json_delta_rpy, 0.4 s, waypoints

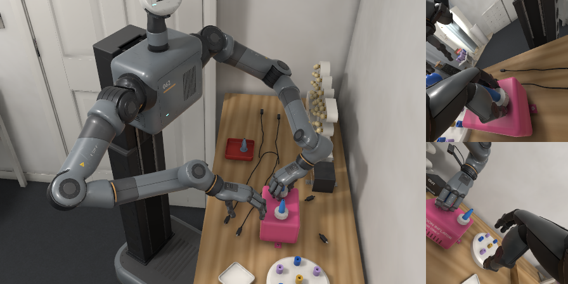R 480 -141 230, 33 7 -94, 82 48 32, 75, tips 16 1 123, 28 92 124, 6 92 125, -17 92 121. L 492 91 121, 0 0 -100, 58 82 0, 35, tips 19 -21 123, 26 -74 124, 6 -72 124, -14 -68 121. Base. Camera 891 -935 1284, -42 62 -66, 83 56 0

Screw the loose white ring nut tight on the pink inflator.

{"right": {"position": {"x": -0.8, "y": 0.5, "z": 0.7}, "thumb": {"thumb_x": 0.1, "thumb_y": 0.1, "thumb_z": 0.0}, "index": {"index_x": -0.4, "index_y": 0.3, "index_z": 0.0}, "middle": {"middle_x": 0.0, "middle_y": 0.2, "middle_z": 0.0}, "ring": {"ring_x": 0.3, "ring_y": 0.2, "ring_z": 0.0}}, "left": {"position": {"x": -2.9, "y": -0.6, "z": -1.1}, "rotation": {"roll": 0.2, "pitch": 0.5, "yaw": -24.0}, "grip": 0.21, "thumb": {"thumb_x": 2.5, "thumb_y": -33.1, "thumb_z": -11.0}, "index": {"index_x": -2.0, "index_y": 20.8, "index_z": -5.9}, "middle": {"middle_x": 0.0, "middle_y": 8.4, "middle_z": -2.0}, "ring": {"ring_x": -0.3, "ring_y": 0.1, "ring_z": 0.0}}, "base": {"forward": 0.1, "left": 0.0, "turn_left": 0.1}}
